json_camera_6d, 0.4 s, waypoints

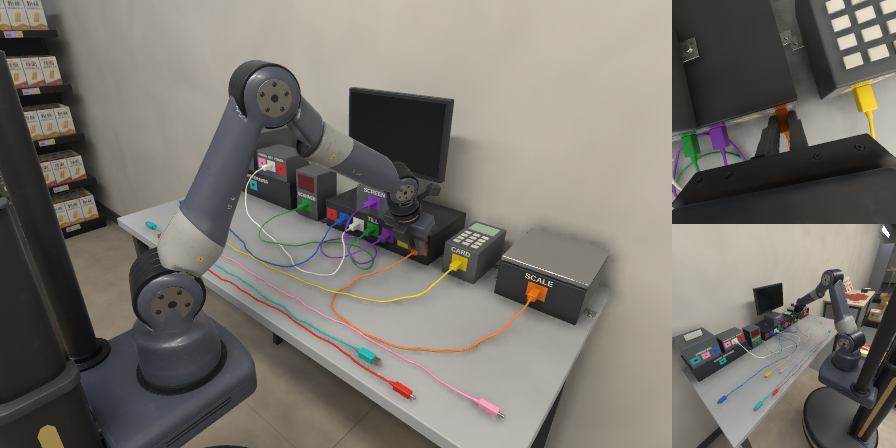R 198 58 1021, 31 65 70, 74 30 -60, 15. Base. Camera 551, 0 -90 -44
{"arm": {"position": [0.198, 0.058, 1.021], "rotation": [0.598, -0.702, 0.387, 0.739, 0.296, -0.605], "gripper": 0.015}, "base": [0.000, 0.000, 0.000]}

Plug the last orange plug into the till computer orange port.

{"arm": {"position": [0.197, 0.058, 1.021], "rotation": [0.597, -0.704, 0.385, 0.739, 0.296, -0.605], "gripper": 0.025}, "base": [0.000, 0.000, 0.000]}
